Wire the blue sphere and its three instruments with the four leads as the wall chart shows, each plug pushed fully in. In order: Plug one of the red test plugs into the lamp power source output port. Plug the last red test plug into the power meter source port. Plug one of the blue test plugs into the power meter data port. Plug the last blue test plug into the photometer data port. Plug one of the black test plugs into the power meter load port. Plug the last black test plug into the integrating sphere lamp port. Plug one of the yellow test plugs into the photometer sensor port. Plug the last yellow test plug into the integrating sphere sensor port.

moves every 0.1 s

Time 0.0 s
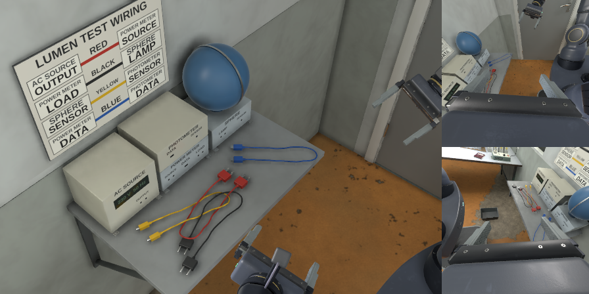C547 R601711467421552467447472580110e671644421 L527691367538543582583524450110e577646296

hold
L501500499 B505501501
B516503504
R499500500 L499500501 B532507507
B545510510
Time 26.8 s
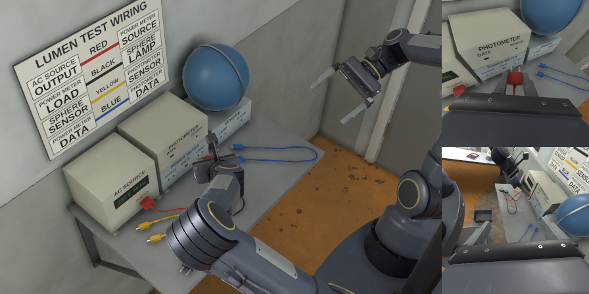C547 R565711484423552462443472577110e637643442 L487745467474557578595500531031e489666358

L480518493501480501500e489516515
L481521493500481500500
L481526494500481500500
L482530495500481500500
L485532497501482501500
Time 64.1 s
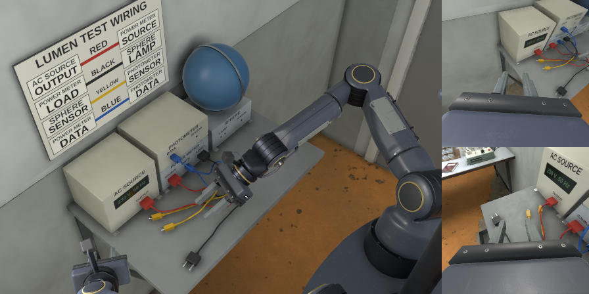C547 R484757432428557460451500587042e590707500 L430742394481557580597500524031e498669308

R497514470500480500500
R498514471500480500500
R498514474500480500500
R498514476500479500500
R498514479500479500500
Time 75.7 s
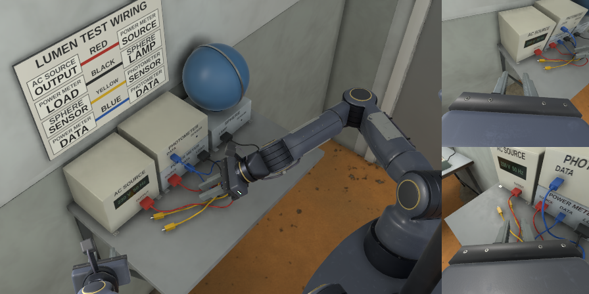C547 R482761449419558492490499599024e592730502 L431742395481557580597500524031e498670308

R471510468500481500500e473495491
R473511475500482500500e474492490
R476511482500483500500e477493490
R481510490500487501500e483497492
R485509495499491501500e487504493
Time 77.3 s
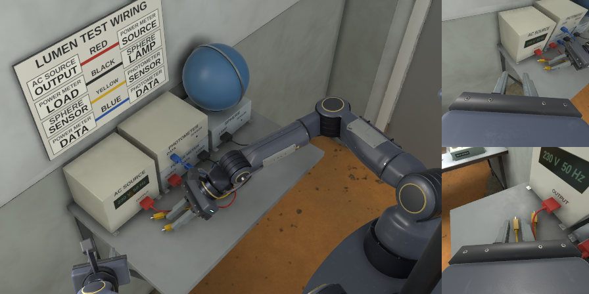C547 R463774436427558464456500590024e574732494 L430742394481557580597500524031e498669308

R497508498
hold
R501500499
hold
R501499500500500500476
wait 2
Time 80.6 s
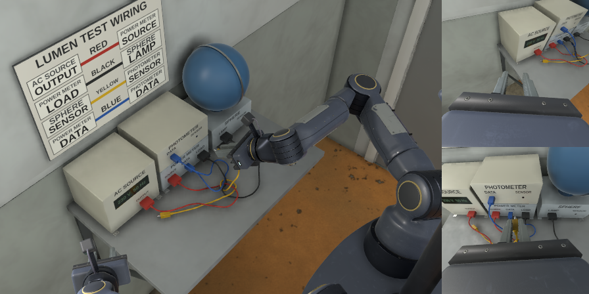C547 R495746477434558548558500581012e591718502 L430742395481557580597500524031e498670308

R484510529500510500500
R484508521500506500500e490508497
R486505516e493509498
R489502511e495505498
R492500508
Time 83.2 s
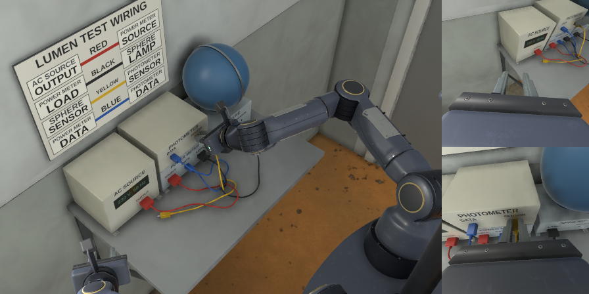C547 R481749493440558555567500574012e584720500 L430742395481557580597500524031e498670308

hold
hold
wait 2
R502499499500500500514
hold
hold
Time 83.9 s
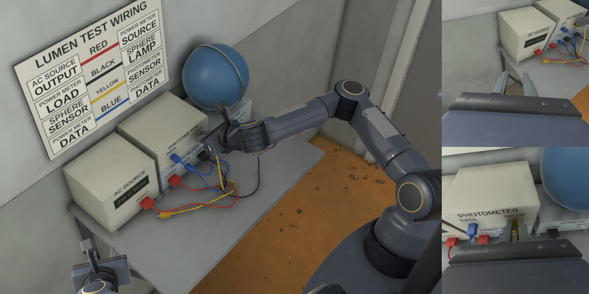C547 R481750493440557555567500574012e585720500 L430742395481557580597500524031e498670308

hold
hold
R502499500
R503496499
R505492496500499500500
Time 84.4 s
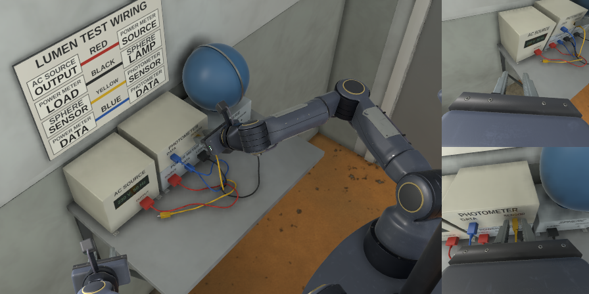C547 R482749492440558555567500574026e585720500 L430742395481557580597500523031e498670308

R507485488500497500500
R510477477500494500500e503492501
R509475464500490501500e500490499
R506481455500487501500e497492498
R500492448500484500500e492495496
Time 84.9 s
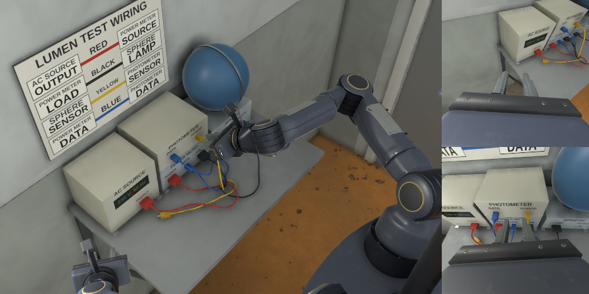C547 R485739476431557545555500584026e585716500 L431742394481557580597500524031e498669308

R495503445500484500500e485504494
R491514448500485500505
R487522450500485501500
R483528455500485501500
R481533458500485500500e480524489 Le499501500
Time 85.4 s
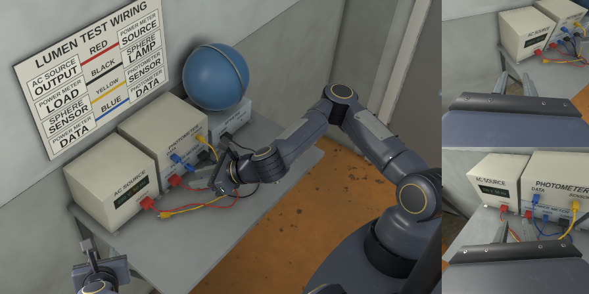C547 R478749451422557525530500595031e576720496 L430742394481557580597500524031e498669308

R480536465500486500500
R479540469500486501500
R479538476500487501500
R480536483500488501500
R484529491500491501500
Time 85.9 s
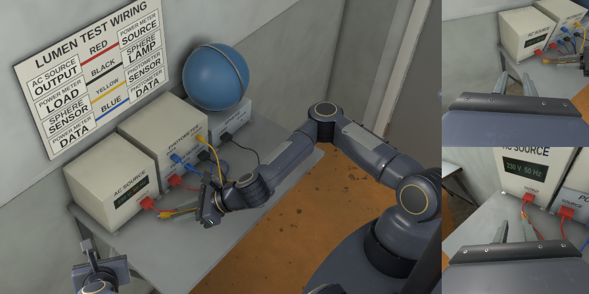C547 R467769437417556507508500600031e569732491 L430742394481557580597500524031e498669308

R488523496500494500500
R492515499500496500500
R496508501
R499503502
hold
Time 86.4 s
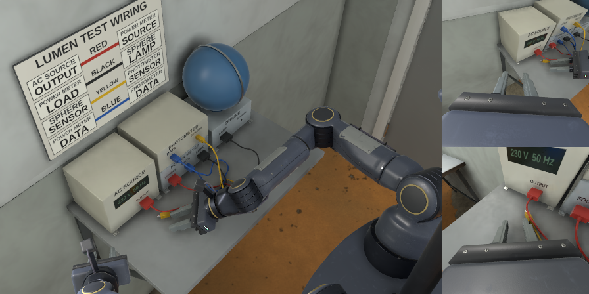C547 R464775437417556503504499600031e568736490 L430742394481557580597500524031e498669308

hold
hold
R502498505
R503498511500501500500e507501505
R503498518e511503507
R501499520e510499507
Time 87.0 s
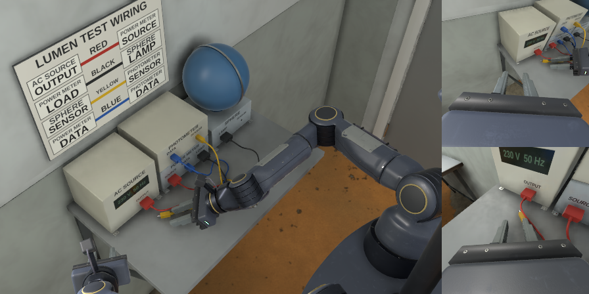C547 R464774442417556504504500600031e571737491 L430742394481557580597500523031e498669308

R498501516
R496504510
R492505504
R489505502
R489503500
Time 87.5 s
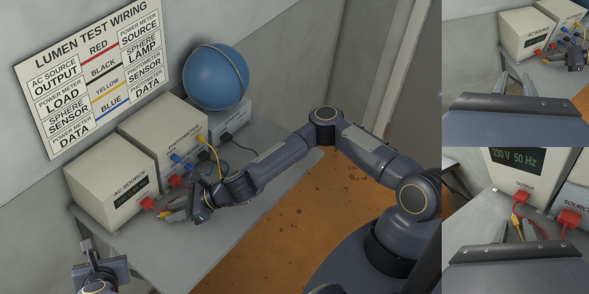C547 R460777446417556504505500600031e571736491 L430742394481557580597500524031e498670308

R491501500
R495499499
hold
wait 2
R501499500500500501469
hold
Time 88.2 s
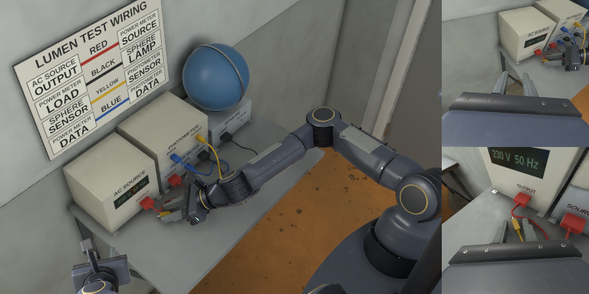C547 R458777446417556504505499600031e569736490 L430742394481557580597500523031e498670308

hold
hold
hold
hold
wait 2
R504499498
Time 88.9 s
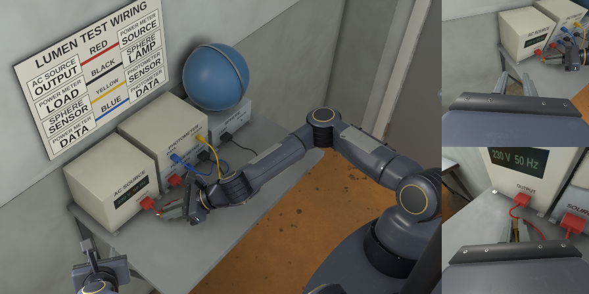C547 R458777446417556504505499600012e569737490 L430742394481557580597500524031e498670308

R507498495
R512497491
R518495488
R527491488500502500500
R535486489500504500500
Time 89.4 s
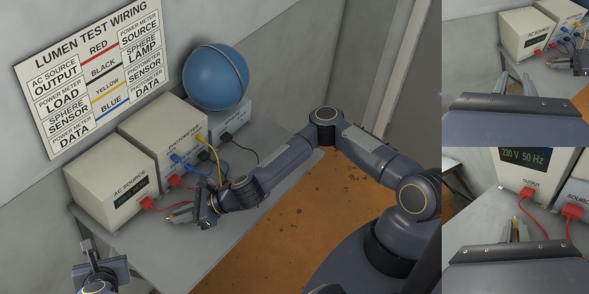C547 R467774440417556505506499600012e571737491 L430742394481557580597500523031e498670308

R543482493500507500500e513498509
R549481500500509500500e516498510
R552482508500510499500e521496513
R552484516500510499500e525496513
R550486523500510500500e532495516
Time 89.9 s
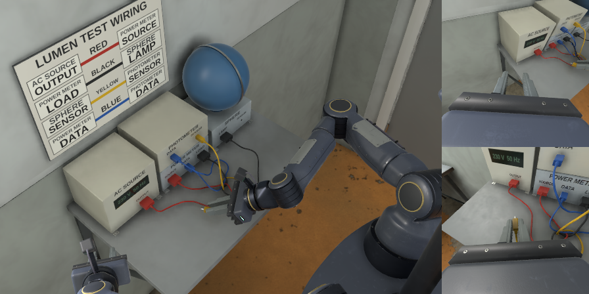C547 R492766443419556518521500598012e581735497 L430742394481557580597500523031e498669308

R550488529500510500500
R547491535500510500500
R544493539500509500500
R540495542500509500500e555495512
R539496545500509499500e558494508
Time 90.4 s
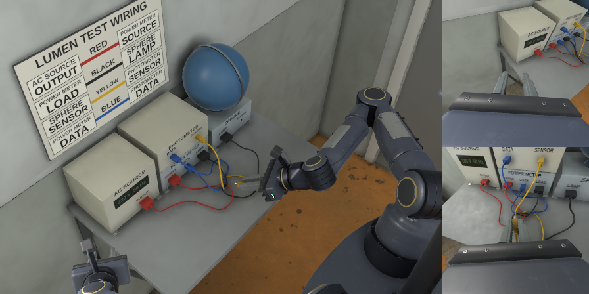C547 R514762462423556530536500593012e604732505 L431742395481557580597500523031e497669308

R535498547500509499500e559494504
R532499550500509500500
R527501552500509500500
R523503553500509500500
R518505555501509500500
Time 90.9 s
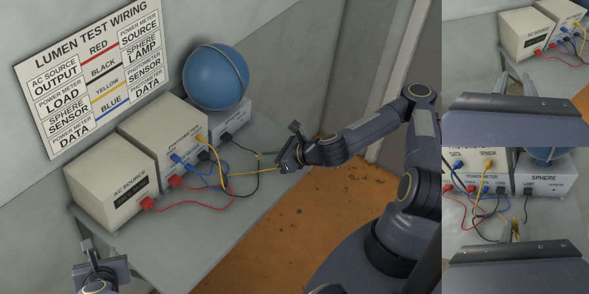C547 R528763488429556542551500586012e634728505 L431742395481557580597500523031e498670308

R513506556501509500500e530500492
R506508556500510500500e518505495
R500510555500510501500
R494511549500508501500
R490510543501507500500
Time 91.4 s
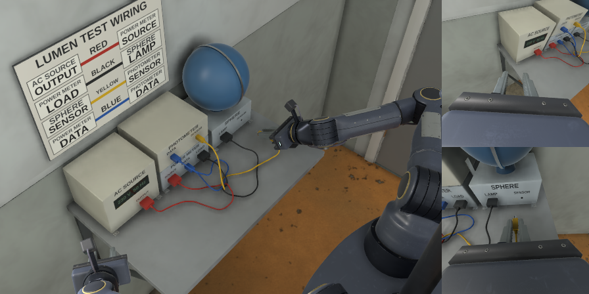C547 R528768516436556552563500577012e642729503 L431742395481557580597500524031e497670308

R487508533
R487507525500503500500
R488504517
R490502512
R491500508
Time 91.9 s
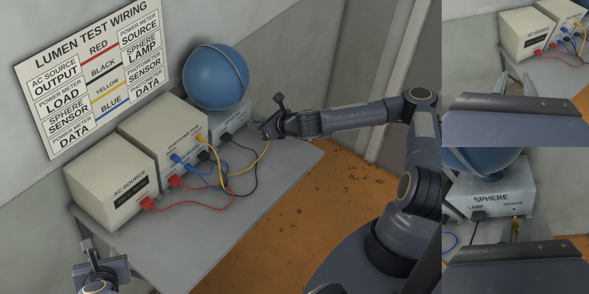C547 R522771527438556555566500575012e636731504 L431742395481557580597500524031e498669308

R494499506e494504501
R496499504e497502501
Re498503500
R500499500
hold
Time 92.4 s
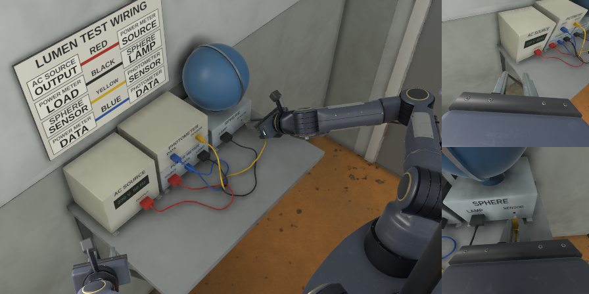C547 R520770528438556555566500575012e634732504 L431742395481557580597500524031e498669308

hold
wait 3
R499499501
R498499502
R496499503
R496499503
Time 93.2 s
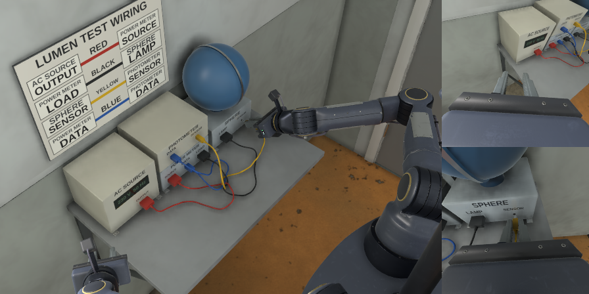C547 R519770529438556555566500575012e633731505 L431742395481557580597500524031e498669308

R495500504
R494500505501500501500
R494499506
R493499507
R493499507501500501500
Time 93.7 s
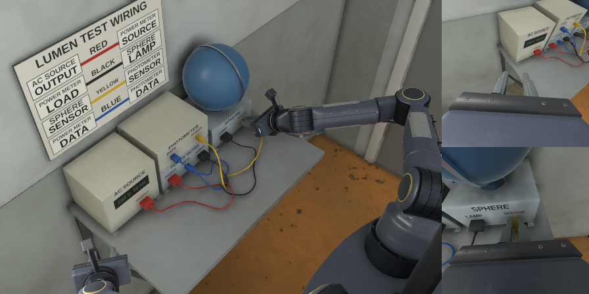C547 R517771530438556555566500575012e630731505 L431742394481557580597500523031e497669308

R493499508
R495499506501500500500
R496499505500500500500
R499499502
R502499499
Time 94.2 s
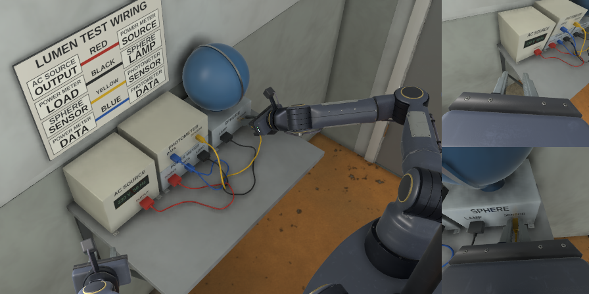C547 R516771531438557554566500575012e630731505 L431742394481557580597500523031e497670308

R503499499
hold
hold
R502499499500500500521
hold
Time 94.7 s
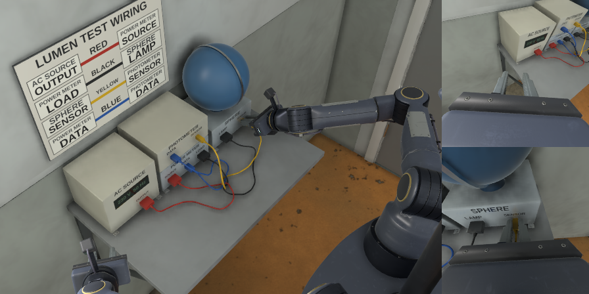C547 R516771531438556555566500575012e630731505 L430742395481557580597500524031e498669308

hold
hold
hold
hold
R501497499
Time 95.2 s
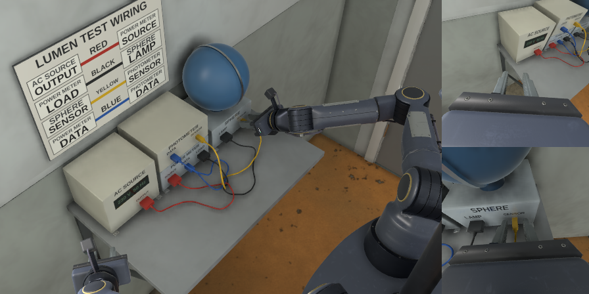C547 R516771531438556555566500575033e631731505 L431742395481557580597500523031e498669308

R503493497
R508486493
R514479488
R520471483
R524468479e520478496 Le500500500
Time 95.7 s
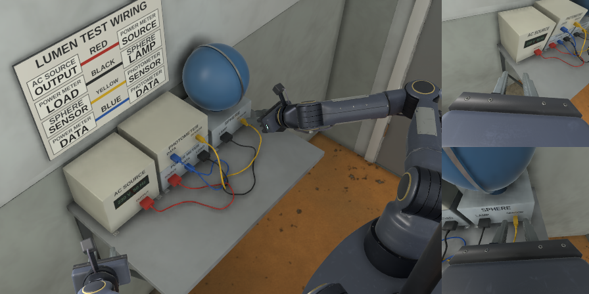C547 R523761525438556555566500575033e635725505 L431742395481557580597500523031e498669308

R528467476e522477493
R530470473e526478492
R530474473
R530477474
R525486478
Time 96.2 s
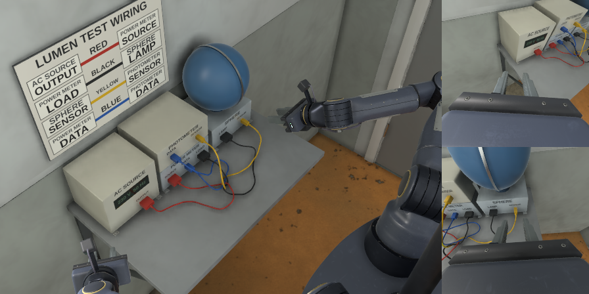C547 R537748512438556555566500575033e648713500 L431742395481557580597500523031e497669308

R517490485
R510494491
hold
hold
hold
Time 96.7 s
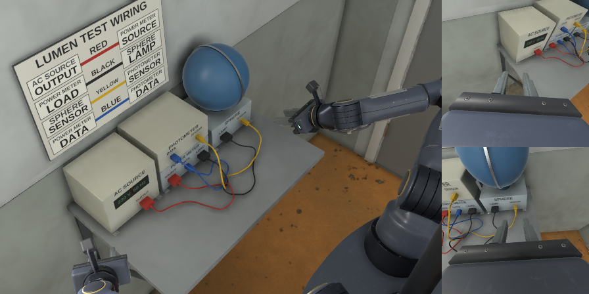C547 R541746509438556555566500575033e652710498 L431742395481557580597500523031e497669308

hold
hold
hold
hold
hold
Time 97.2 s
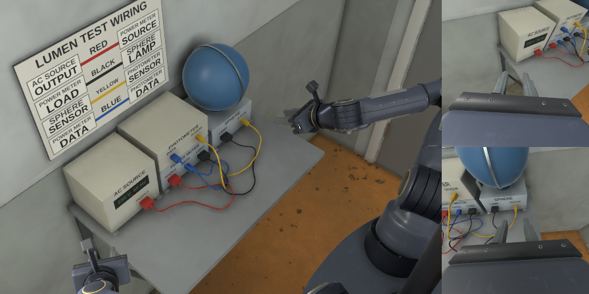C547 R541746509438556555566500575033e652710498 L431742395481557580597500524031e497669308

done
